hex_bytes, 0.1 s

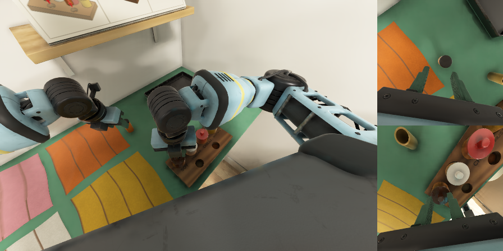R -38 390 167, 0 100 -1, 100 0 9, 32. L -274 399 289, 2 95 31, 100 0 -5, 49. Base. Head -19 54. Camera 480, 0 81 58, 100 0 0

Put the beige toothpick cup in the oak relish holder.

8C07C67E5801801884AAC8008008008008008008EC800800800800800
